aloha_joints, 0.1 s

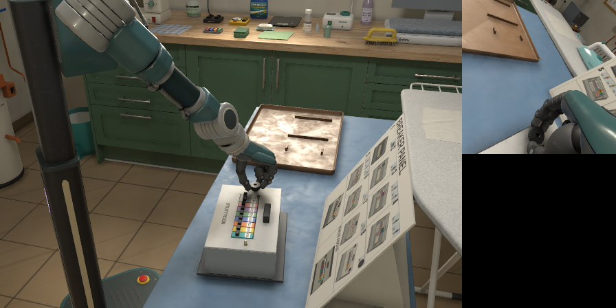R joints 44 117 -93 121 -129 5 -144, 281 -458 95, 0 1 -100, 100 3 0, 19, tips 15 32 123, 23 65 124, 6 66 124, -10 40 65, -22 39 58. Torso joints 797. Base. Camera -201 -1265 695, 41 78 -48, 88 -47 -1
[0.772, 2.038, -1.632, 2.114, -2.246, 0.093, -2.511, 0.20, 0.015, 0.032, 0.123, 0.023, 0.065, 0.124, 0.006, 0.066, 0.124, -0.010, 0.040, 0.065, -0.022, 0.039, 0.058, 0.797, 0.000, 0.000, 0.000]

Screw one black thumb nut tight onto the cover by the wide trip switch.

[1.017, 2.061, -1.778, 2.165, -2.378, 0.267, -2.337, 0.03, 0.017, 0.052, 0.115, 0.022, 0.054, 0.122, 0.006, 0.055, 0.120, -0.010, 0.040, 0.062, -0.020, 0.040, 0.055, 0.794, 0.000, 0.000, -0.001]
